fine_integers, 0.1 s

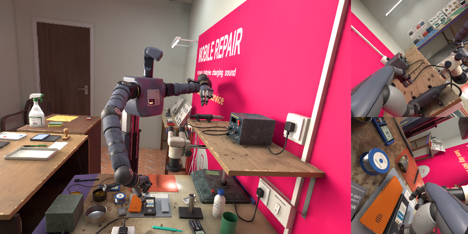R 496 -427 49, 38 36 -85, -65 76 3, 40, tips 16 9 124, 15 85 126, 6 43 74, -10 40 66, -22 40 59. L 491 60 469, 22 -25 -94, -63 70 -34, 46, tips 15 -16 124, 24 -77 126, 6 -77 125, -10 -40 66, -21 -39 59. Base. Camera 1062 -1046 630, -56 80 -21, 80 59 9
49637,-42746,4918,-8921,24671,2940,3979,1605,920,12422,1516,8458,12552,600,4340,7434,-983,4047,6566,-2161,3962,5925,49066,5959,46914,-10612,27855,-4799,4623,1522,-1601,12434,2358,-7749,12551,596,-7699,12499,-1020,-4033,6614,-2123,-3923,5943,0,0,0

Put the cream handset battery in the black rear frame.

47753,-44030,6336,-7041,25419,2847,3929,1502,919,12422,1516,8413,12519,601,4326,7480,-986,4053,6519,-2062,3863,5924,48987,5944,46938,-10609,27846,-4798,4591,1496,-1572,12436,2428,-7720,12554,598,-7690,12500,-1030,-4006,6564,-2150,-3921,5870,-6,-1,-3
